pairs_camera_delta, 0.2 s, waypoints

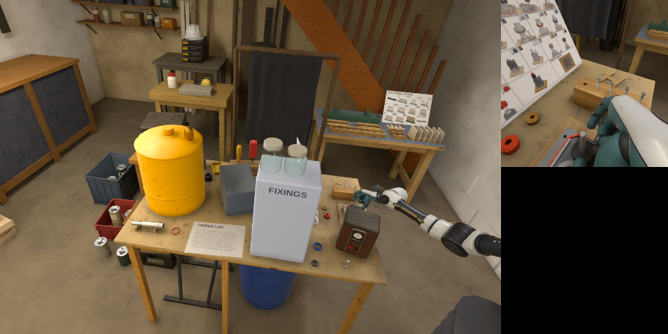R 543 198 1448, -59 68 44, -7 -58 81, 26, tips 16 18 107, 17 75 108, 6 43 73, -10 41 65, -21 39 58. Base. Camera 1038, 5 -82 -57

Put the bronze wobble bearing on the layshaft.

position x=+2 y=-30 z=-20 rotation rx=-0.1 ry=+0.0 rz=+0.0 grip=+1 thumb thumb_x=+0 thumb_y=+0 thumb_z=+0 index index_x=+0 index_y=+0 index_z=+0 middle middle_x=+0 middle_y=+0 middle_z=+0 ring ring_x=+0 ring_y=+0 ring_z=+1 little little_x=+0 little_y=+0 little_z=+1 | base forward=+0 left=+0 turn_left=+0.0
